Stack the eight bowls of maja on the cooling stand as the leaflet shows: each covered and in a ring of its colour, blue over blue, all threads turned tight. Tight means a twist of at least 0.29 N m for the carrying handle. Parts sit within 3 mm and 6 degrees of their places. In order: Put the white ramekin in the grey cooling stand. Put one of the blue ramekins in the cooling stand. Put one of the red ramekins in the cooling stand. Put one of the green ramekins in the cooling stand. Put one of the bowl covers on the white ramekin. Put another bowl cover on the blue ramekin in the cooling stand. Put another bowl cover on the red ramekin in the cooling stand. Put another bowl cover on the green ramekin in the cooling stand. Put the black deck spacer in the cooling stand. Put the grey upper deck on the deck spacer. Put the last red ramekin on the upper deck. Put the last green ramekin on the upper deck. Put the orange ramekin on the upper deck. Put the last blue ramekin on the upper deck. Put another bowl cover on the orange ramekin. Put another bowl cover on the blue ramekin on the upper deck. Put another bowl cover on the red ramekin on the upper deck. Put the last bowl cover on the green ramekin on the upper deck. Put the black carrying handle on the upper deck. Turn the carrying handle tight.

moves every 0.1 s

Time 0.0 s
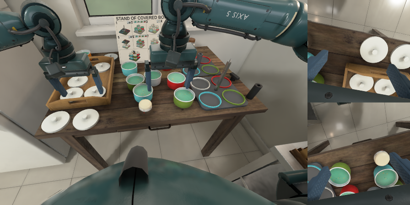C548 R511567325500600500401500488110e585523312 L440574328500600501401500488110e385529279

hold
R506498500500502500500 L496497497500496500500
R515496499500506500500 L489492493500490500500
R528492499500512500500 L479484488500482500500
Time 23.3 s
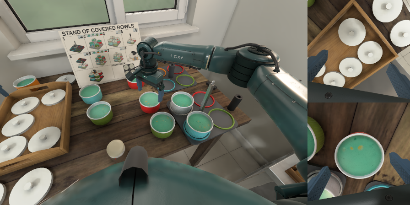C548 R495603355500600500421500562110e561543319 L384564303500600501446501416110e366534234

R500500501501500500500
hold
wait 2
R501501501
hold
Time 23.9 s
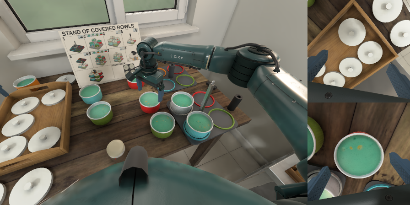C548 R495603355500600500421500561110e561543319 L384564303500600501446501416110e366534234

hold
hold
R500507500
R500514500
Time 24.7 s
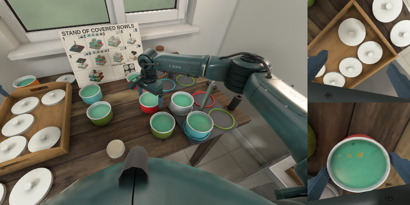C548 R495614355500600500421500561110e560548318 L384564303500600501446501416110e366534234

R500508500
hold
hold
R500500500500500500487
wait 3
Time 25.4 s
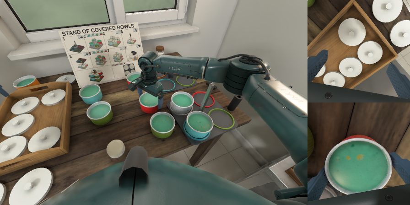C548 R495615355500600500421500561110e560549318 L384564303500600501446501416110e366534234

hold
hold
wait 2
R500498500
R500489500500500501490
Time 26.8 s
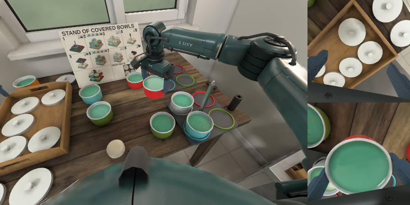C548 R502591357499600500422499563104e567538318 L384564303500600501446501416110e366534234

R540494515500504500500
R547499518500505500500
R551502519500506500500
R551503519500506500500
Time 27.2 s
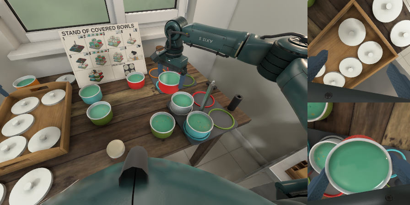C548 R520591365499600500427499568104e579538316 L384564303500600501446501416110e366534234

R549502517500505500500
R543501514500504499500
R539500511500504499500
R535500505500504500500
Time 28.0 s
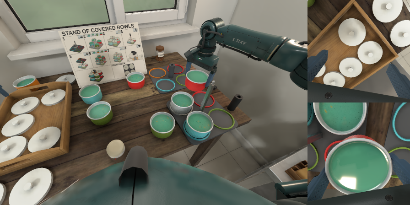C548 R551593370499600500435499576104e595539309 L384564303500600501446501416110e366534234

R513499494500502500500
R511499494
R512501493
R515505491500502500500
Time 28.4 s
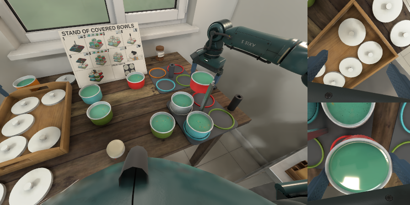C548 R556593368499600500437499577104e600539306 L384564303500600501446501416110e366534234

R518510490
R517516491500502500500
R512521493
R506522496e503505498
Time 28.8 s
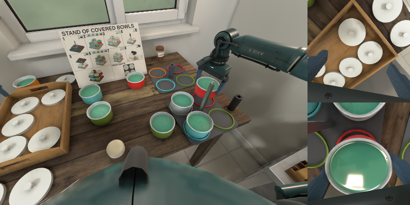C548 R562599365499600501439499579104e606542302 L384564303500600501446501416110e366534234

R502519498
R500510499500501500500
R500503499
R500498500
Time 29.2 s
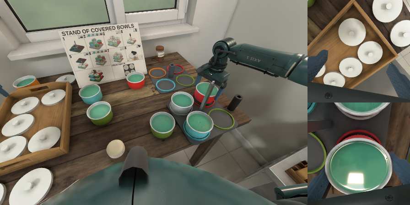C548 R564606364499600500440499580104e606543301 L384564303500600501446501416110e366534234

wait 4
R499497500
hold
hold
hold
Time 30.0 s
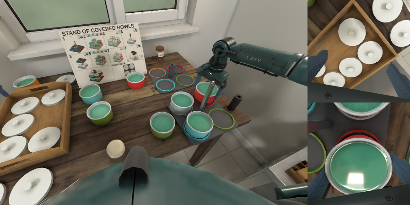C548 R563606364499600500440499580104e606543301 L384564303500600501446501416110e366534234

R500503499500500499500
R501508499
R501510499
R501508500
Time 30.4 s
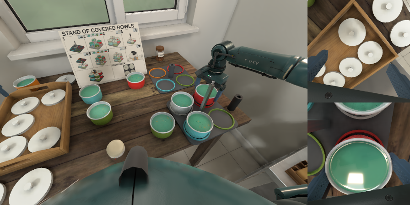C548 R564609364500600500440500580104e605544302 L384564303500600501446501416110e366534234

R500507500
R500506500
hold
R500500500
hold
hold
R500498500
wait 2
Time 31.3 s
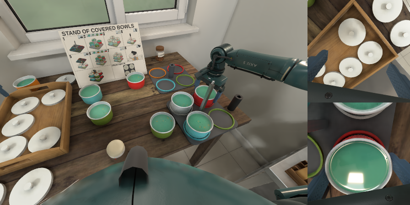C548 R564611364500600500440500580104e605545302 L384564303500600501446501416110e366534234

hold
R500500500500500500510
hold
hold
hold
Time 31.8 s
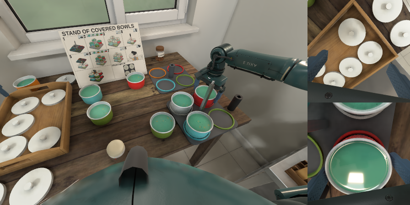C548 R564611364500600500439500580110e605546302 L384564303500600501446501416110e366534234

R500497500
R500487499
R499474499
R499459500
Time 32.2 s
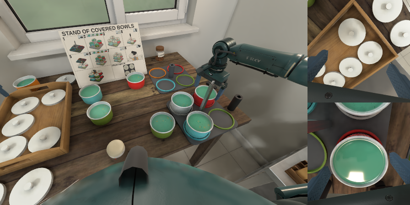C548 R563604364500600500440500580110e606544302 L384564303500600501446501416110e366534234

R491456503
R474468508
R458485513
R450498514
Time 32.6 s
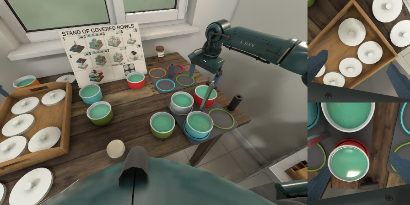C548 R552593367500600500439500580110e599539306 L384564303500600501446501416110e366534234

R448504509
R448508496
R452509481
R461510466
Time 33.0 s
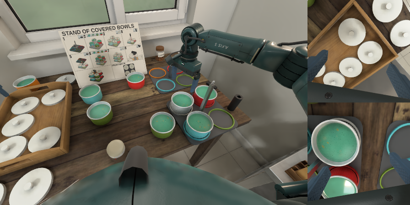C548 R531596364500600500440500580110e587540313 L384564303500600501446501416110e366534234

R469509457
R473508453e505500498
R475508451e502502499
R475508450e500502500
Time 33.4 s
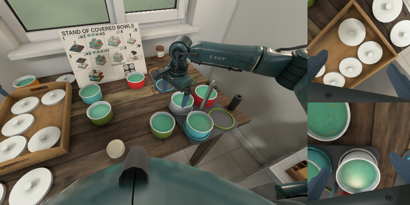C548 R520599344500600500440500580110e588541312 L384564303500600501446501416110e366534234

R475508451e497506501
R475509453e492507503
R478507458e489504504
R484506468500499500500e492504503
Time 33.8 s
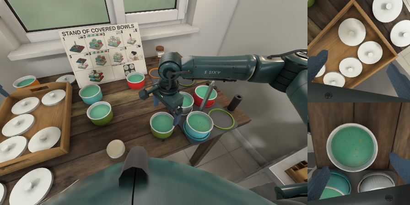C547 R511603325500600500439500580110e585544313 L384564303500600501446501416110e366534234

R490503481
R495501491
hold
hold
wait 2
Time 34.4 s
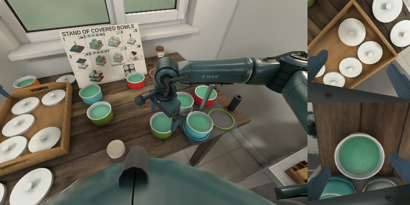C548 R509604321500600500439500579110e584545314 L384564303500600501446501416110e366534234

hold
R501501501
hold
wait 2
R500507500
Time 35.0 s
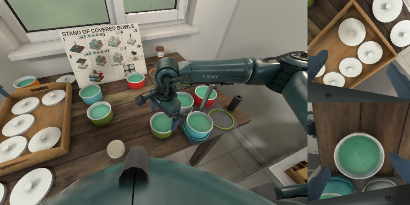C548 R509604322500600500439500579110e584545314 L384564303500600501446501416110e366534234

R500514500
R500521500
R499523500
R499521500500501500500
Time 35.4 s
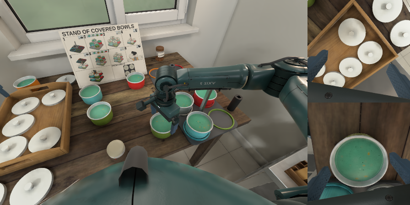C548 R509611322500600500439500579110e583549314 L384564303500600501446501416110e366534234

R500515500
R500507500
hold
hold
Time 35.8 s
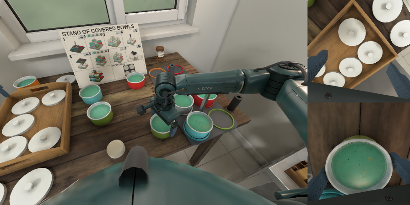C548 R509615322500600500440500580110e583551313 L384564303500600501446501416110e366534234

R500500500500500501487
hold
hold
hold
R500499500
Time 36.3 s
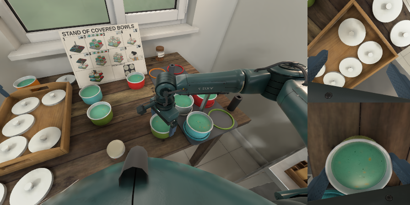C548 R509615322499600500440500580104e583551313 L384564303500600501446501416110e366534234

R500490500
R500477500500500500490
R501460501
R504450501
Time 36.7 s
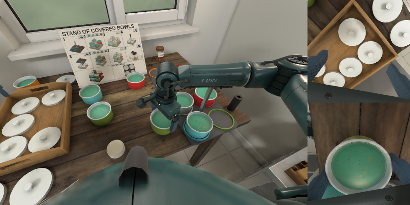C548 R509605322499600500440500580104e584547313 L384564303500600501446501416110e366534234

R512451500500499500500
R522459499500497500500
R536473499500496500500
R547484499500496500500
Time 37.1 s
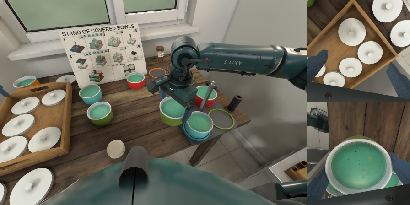C548 R520590322499600500436499577104e593539310 L384564303500600501446501416110e366534234

R554493499500496500500
R556496499500495499500
R557498498500495499500e544497462
R557498498500495500500e541498458
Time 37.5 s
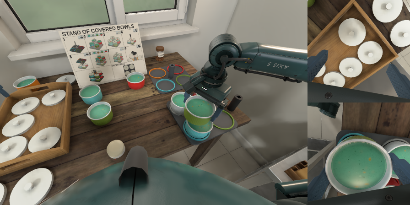C548 R544589321499600500431499573104e612538296 L384564303500600501446501416110e366534234

R557498499500495500500e537499454
R556498499500495500500e531499455
R553498499500495499500
R549498499500495499500
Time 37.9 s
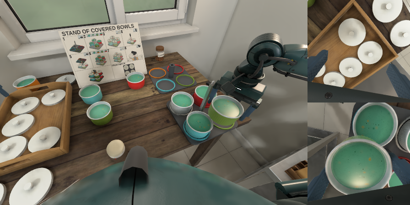C548 R566589321499600501426499567104e626538277 L384564303500600501446501416110e366534234

R539499501499496499500
R529499505500497500500
R517498511500497500500
R509498516
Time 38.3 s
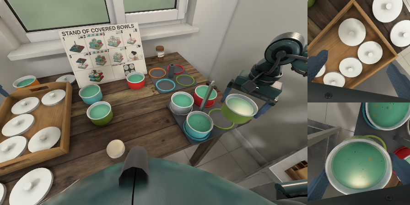C548 R577589324499600500423499563104e629538269 L384564303500600501446501416110e366534234

R501499516500498500500
R499500514
R497506515500498500500
R497514517
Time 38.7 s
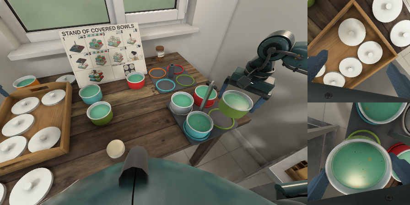C548 R577590330499600500421499562104e627538274 L384564303500600501446501416110e366534234

R498527512
R500534505
R500533500
R500524500
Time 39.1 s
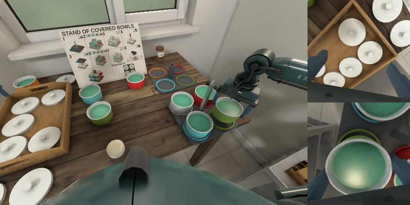C548 R576604333499600500421499562104e626542277 L384564303500600501446501416110e366534234

R500511500
R500502500
hold
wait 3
R499498499
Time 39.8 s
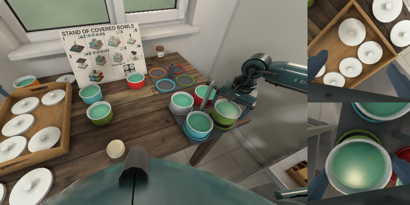C548 R576606333499600500421499562104e626542277 L384564303500600501446501416110e366534234

hold
hold
hold
R500503500501500499500
R501508500
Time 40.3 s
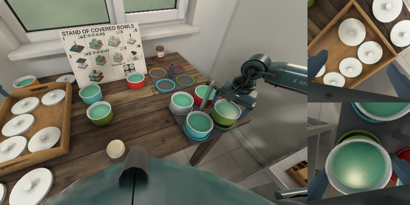C548 R576606333499600500421499562104e626543277 L384564303500600501446501416110e366534234

R500510500
R500508500
R500507500e499499502
R500506500e499498502
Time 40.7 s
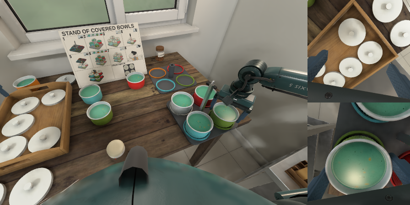C548 R576611333500600501421499562104e626543277 L384564303500600501446501416110e366534234

hold
hold
R500502499500500500510
hold
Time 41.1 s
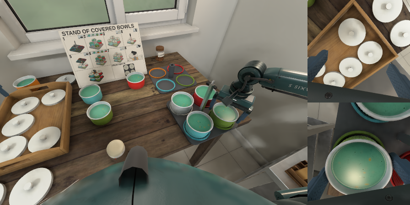C548 R576612333500600501421499562110e626543277 L384564303500600501446501416110e366534234

hold
R500500500
R500498500 L499501501
R500489500 L494506506501500501500
R500477500 L488512513502501503500
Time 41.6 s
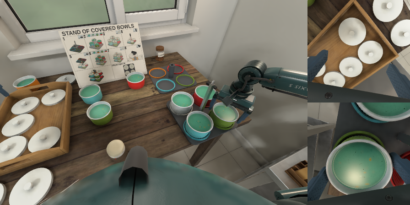C548 R576610333500600501421499562110e626543277 L383565304500600501446501416110e366534235

R503464499 L480521522503502505500
R508454498 L474527530504502506500
R515451495 L471531534505501507500
R521451493 L470532536506502508460
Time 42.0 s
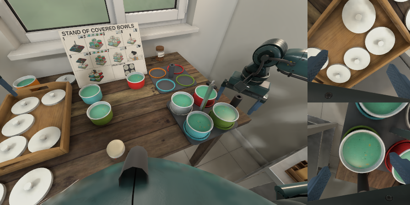C548 R579593332500600501421499562110e628539273 L373575315492599506445501417110e366535239

R526454491499500500500 L470531536506502508460
R528454491 L469531536506502508460
R528457491 L470531536506502508460
R526459491 L470532536506502508460
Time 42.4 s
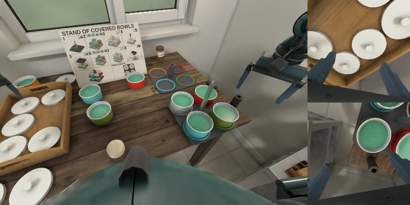C548 R591574329500600501421499561110e630536266 L361588329481597514442501418078e368538247

R521468493 L469532536506502508467
R514479496 L469531536506502508500e509507526
R507490498 L470530535506502507500e510506527
Re500499500 L473528533506502507500e512509527
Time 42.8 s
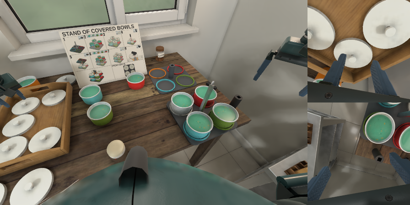C547 R597564327500600501421499562110e631535264 L348601344472594521440500420045e372541259

L478521526505501506500
L486514517504501504500
L493507508
L498502503
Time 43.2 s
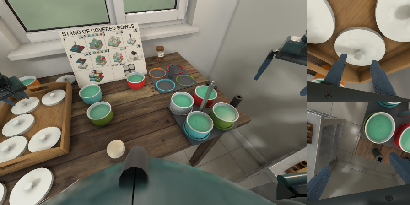C548 R597564326500600501421500562110e631535264 L342608351467591526439501421045e375544265

hold
hold
L496508503
L492517505
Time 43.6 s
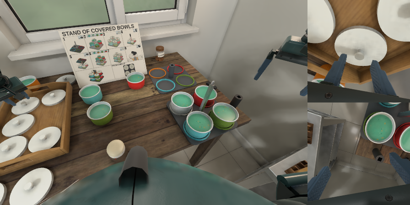C547 R597564326500600501421500562110e631535264 L341609352467590527439501421045e375545266

L491521505
L493518505500500500468
L496511503
hold
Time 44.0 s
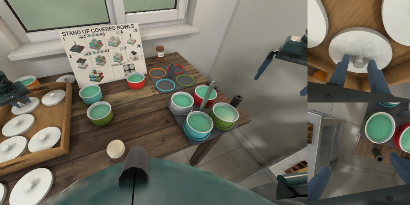C548 R597564326500600501421500562110e631535264 L338616354467591526439501421034e378549270

hold
hold
hold
L500498500
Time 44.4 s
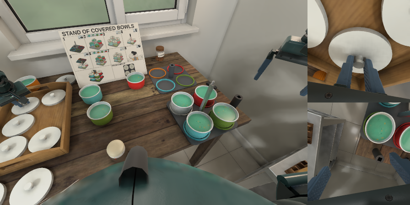C548 R597564326500600501421500562110e631535264 L338616354467591526439501421020e378549270

L502488500
L507478500500501500490
L525475500500505500500
L543478500500509500500
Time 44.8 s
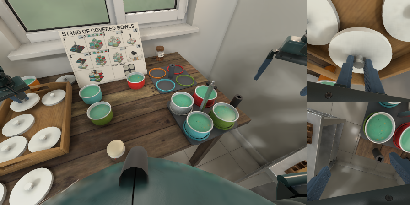C548 R597564326500600501421500562110e631535264 L345608354468590528435501424020e376545267

L556482500500511500500
L559484500500511500500
L561486500500511500500
L560487500500512500500
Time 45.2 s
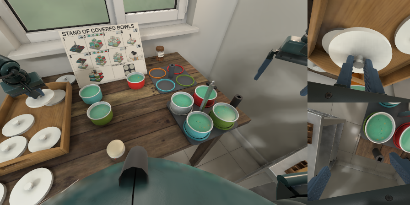C548 R597564326500600501421500562110e631535264 L369601354472590534424501435020e373542263

L561488500499512499500
L562489500499512499500
L562491501500512500500e506495512
L561492500500512500500e508495515
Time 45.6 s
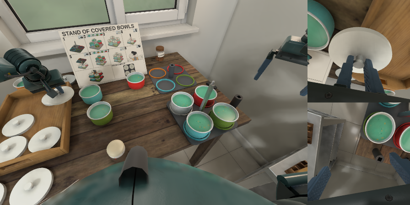C548 R597564326500600501421500562110e631535264 L395597354478590538414500449020e375541266

L561494500500512500500e509496516
L562495500500512499500
L562498500500512499500
L562498500499512500500
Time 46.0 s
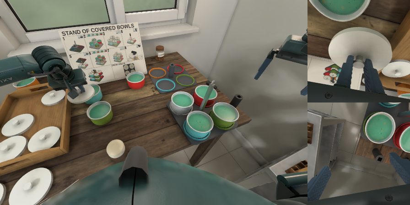C548 R597564326500600501421500562110e631535264 L420595354485590541406501465020e380539273

L562500499500512500500
L562500499500512500500
L561501499500512500500
L562500500500512500500
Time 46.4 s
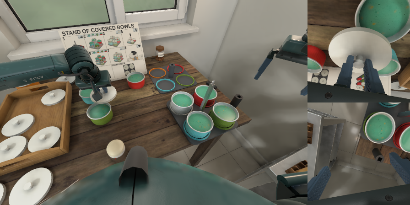C548 R597564326500600501421500562110e631535264 L446595354492590542402500481020e389540285

L562501500500512499500
L561501499500512499500
L561500499500512500500
L562500499500512500500
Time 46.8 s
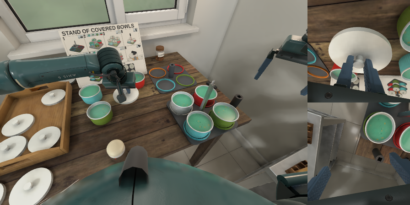C548 R597564326500600501421500562110e631535264 L472595354499590543400500499020e404541295

L562500499500511500500
L561500499500511500500
L562500499500512500500
L562500499501512499500
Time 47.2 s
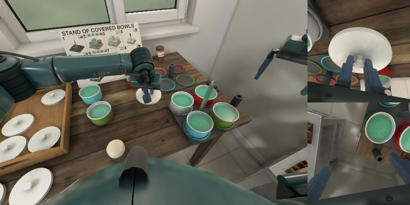C548 R597564326500600501421500562110e631535264 L497595354506591542401500515020e422541303

L562500499501512499500
L561500499500512500500
L561500498500512500500
L558500498500511499500
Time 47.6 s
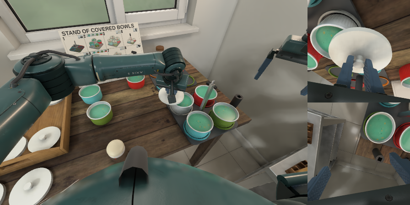C548 R597564326500600501421500562110e631535264 L523596353513591540405500532020e443542306

L545500499501509499500
L530500500501506500500
L514500500
L505500500
